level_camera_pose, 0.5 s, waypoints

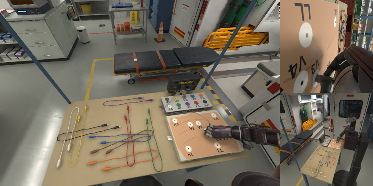R 371 609 257, -24 70 68, -95 -2 -31, 4, tips 12 27 90, 15 50 92, 6 38 53, -9 36 47, -18 35 42. Base. Head -7 49. Camera 1507, 0 76 65, 100 0 0
R593652314476570568405498469004t500500500i500500500m500500500r500500500l500500500 B500500500 E500500

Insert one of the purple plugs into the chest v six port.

R591634315477572565405498469019t501491501i499511499m500498508r500497507l500498505
